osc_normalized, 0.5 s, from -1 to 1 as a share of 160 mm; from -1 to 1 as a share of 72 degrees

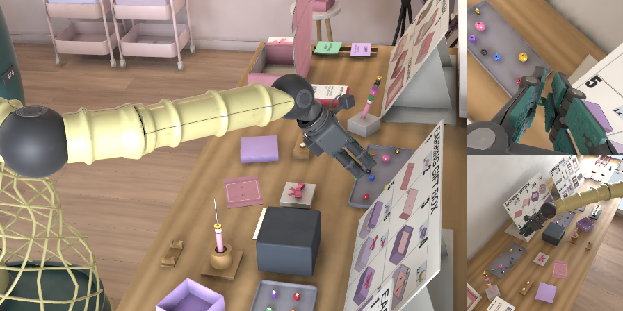R 1024 -134 134, 56 24 -79, 40 -91 1, 12. Camera 1055 -1343 945, -20 82 -54, 98 19 -8

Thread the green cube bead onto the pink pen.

[-0.539, -0.413, 0.248, 0.007, -0.003, -0.161, 0.88]
